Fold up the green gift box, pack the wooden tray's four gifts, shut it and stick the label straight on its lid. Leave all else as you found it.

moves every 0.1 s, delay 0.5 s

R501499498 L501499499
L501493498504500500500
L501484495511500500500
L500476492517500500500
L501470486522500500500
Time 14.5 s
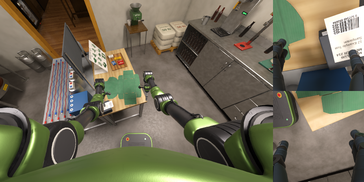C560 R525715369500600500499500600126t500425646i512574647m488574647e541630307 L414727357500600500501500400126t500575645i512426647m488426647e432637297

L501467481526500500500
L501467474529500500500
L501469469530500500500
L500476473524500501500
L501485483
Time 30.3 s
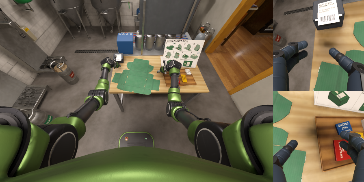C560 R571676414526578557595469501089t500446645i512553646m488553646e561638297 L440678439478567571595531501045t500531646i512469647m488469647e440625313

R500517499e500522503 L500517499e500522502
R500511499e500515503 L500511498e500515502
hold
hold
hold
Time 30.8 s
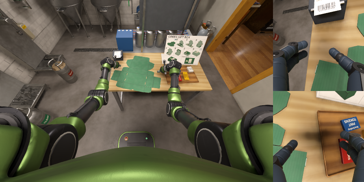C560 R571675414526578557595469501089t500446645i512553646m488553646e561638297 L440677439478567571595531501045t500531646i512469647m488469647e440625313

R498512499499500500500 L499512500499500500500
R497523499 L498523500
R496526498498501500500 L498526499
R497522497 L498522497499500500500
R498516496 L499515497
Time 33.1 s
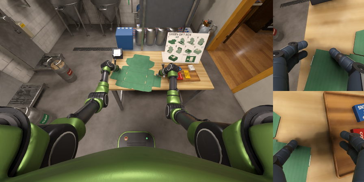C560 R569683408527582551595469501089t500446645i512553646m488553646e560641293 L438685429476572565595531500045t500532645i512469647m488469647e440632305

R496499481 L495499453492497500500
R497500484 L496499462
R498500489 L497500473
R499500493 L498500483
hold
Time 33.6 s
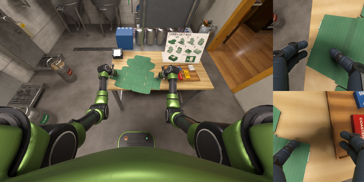C560 R567683399528584547595469500089t500446645i512553646m488553646e559643288 L435685408473581552595531500045t500532645i512469647m488469647e440640293

L500499496
hold
hold
hold
R501492511 L503493514501501500500
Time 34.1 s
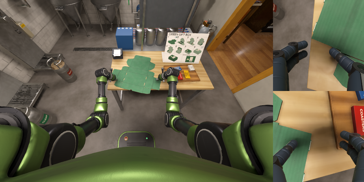C560 R566683394528585546595469500089t500446645i512553646m488553646e558646283 L433685394472584546595531501045t500532645i512469647m488469647e440646283

R502487523502499500500 L506487529504501500500
R504490535503499500500 L510487543506502500500
R506500537504498500500 L513492550508503500500
R505503527504499500500 L515496552510504500500
R503502514 L516497553511504500500
L516498553511503500500
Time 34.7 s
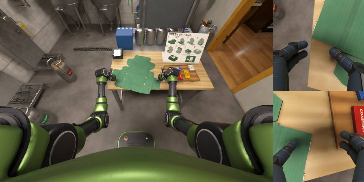C560 R567682397527584546595469500089t500446645i512553646m488553646e558644286 L434683397472584547595531500045t500532645i512469647m488469647e440644285

L516498552511503500500
L516503551511504500500
R500501499 L514508547510504500500
R500505498 L509512532
R499509497 L504513515504501500500
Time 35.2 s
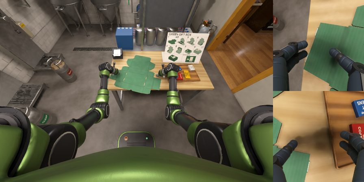C560 R568682406527583550595469500089t500446645i512553646m488553646e559641293 L439682418474577558595531500045t500532645i512469647m488469647e441637299

R499511496 L501513503
R499509497 L500511498
R500507497 L500507497
R500507498499500499500
hold
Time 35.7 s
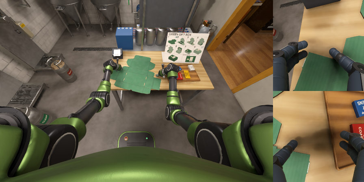C560 R568683406527582550595469500089t500446645i512553646m488553646e559641292 L444685435477570567595531500045t500532645i512469647m488469647e442626312

hold
Rt500497500 Lt500502501
hold
R500505496498500498500t500496501 L498504496498500501500t500503501
R499502493497500498500 L497501493497500501500
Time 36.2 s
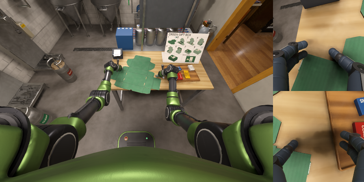C560 R568684407526582551595470500088t500447645i512553646m488553646e559641293 L445686436477569569595531501044t500530645i512469647m488469647e442626313

R498501489 L495500484496499501500t500504501
R497501484496500498500t500496500 L494500472494498501500
R498501482496500498500 L492500461492497501500
R499501482t500496499 L491500453490497501500
R500502485497500499500t500496499 L491501449489497501500
R500502486498500499500 L492501446488496500500
R499502487 L492501445487496500500
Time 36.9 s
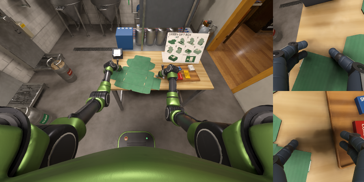C560 R567684404526583549595470500089t500447646i512553646m488553646e559642291 L444686432477571566595531501045t500531646i512469647m488469647e442629309

R498502486 L493501446487496500500
R498502487t500499500 L494501450489497501500
R498502488 L495501455
R498502490t500499500 L496502463
Rt500501500 L497502472t500501500
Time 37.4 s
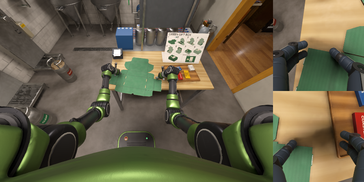C560 R567684398527584546595470500091t500444645i512553646m488553646e559644287 L441686413474580555595531501046t500532646i512469647m488469647e442639295

R499502495 L498502482
L499502490
L499502495
hold
hold
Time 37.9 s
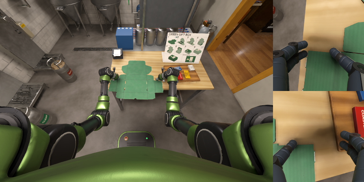C560 R566684395527584546595470500091t500444645i512553646m488553646e558645284 L439686397473584547595531500046t500532646i512469647m488469647e442644286

R500498500 L499498499
R500494502 L499494501t500501500
R500484501 L499485501
R498477497500500500500 L503477498499499500500
R488480482501500504500t500501500 L522479493496499498500t500499500
R475490466501500508500 L543487488493498497500
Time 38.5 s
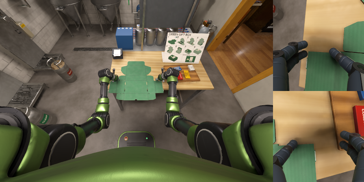C560 R566684394527585546595470500090t500446645i512553646m488553646e558645284 L439686394472584547595531500045t500532646i512469647m488469647e442646282

R465498454501500512500 L559495485490498496500
R461501450501500514500 L566498484489497495500
R460502449502500514500 L568500483489497494500
R460502449502500514500 L568500484489497494500
R460503448501500514500 L568500484489497494500
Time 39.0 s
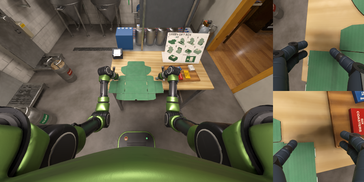C560 R563678390524585546596473500090t500446645i512553646m488553646e558647280 L444680393473586543595530500046t500532646i512469647m488469647e443645284

R460503448501500514500 L564500484490498495500
R459503448501500514500 L546508488492498496500
R459502449502500515500 L525516493
R459502449502500515500 L508520497
R459503449502500515500 L501519498
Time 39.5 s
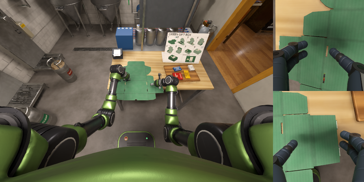C560 R546679370508587548600492500089t500446645i512553646m488553646e555652260 L472679386478593528597523500045t500532646i512469647m488469647e451643288

R459503448501500514500 L499516499
R461505450502500513500 L499513499
R470517458507500510500 L499511499
R481531470512502506500
R491543481518504503500 Lt500503501
